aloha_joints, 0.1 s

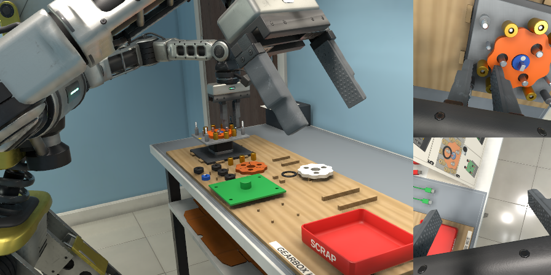R joints 126 70 -96 88 -110 102 -123, 470 -514 289, 37 -41 -83, -74 -67 0, 110. L joints 104 50 -102 95 99 -88 -30, 473 256 86, 0 1 -100, -96 -28 0, 24. Torso joints 303. Base. Camera 328 -906 378, 6 96 -27, 99 -8 -8
[1.809, 0.876, -1.778, 1.650, 1.720, -1.543, -0.528, 0.22, 2.194, 1.226, -1.679, 1.533, -1.918, 1.775, -2.151, 1.00, 0.303, 0.000, 0.000, 0.000]

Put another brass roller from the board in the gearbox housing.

[1.819, 0.876, -1.771, 1.648, 1.726, -1.556, -0.529, 0.22, 2.194, 1.226, -1.679, 1.534, -1.918, 1.775, -2.151, 1.00, 0.303, 0.000, 0.000, 0.000]
